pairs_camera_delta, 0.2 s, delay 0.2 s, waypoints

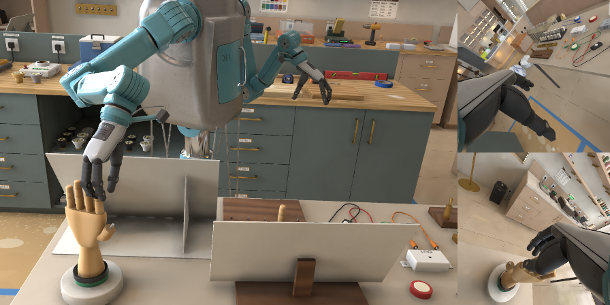R -252 77 855, -7 93 36, -41 30 -86, 20, tips 15 29 124, 24 64 126, 6 63 125. L 298 -195 1535, -5 92 39, -92 -19 33, 96, tips 15 12 123, 21 -106 124, 4 -106 125. Base. Camera 686, 5 -92 -39

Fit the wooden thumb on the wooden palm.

R: position x=+90 y=+25 z=-7 rotation rx=+0.1 ry=+1.1 rz=+0.1 grip=+12 thumb thumb_x=+0 thumb_y=-6 thumb_z=+0 index index_x=+0 index_y=+6 index_z=+0 middle middle_x=+0 middle_y=+7 middle_z=+0 | L: position x=+0 y=+0 z=+0 | base forward=+0 left=+0 turn_left=+0.0
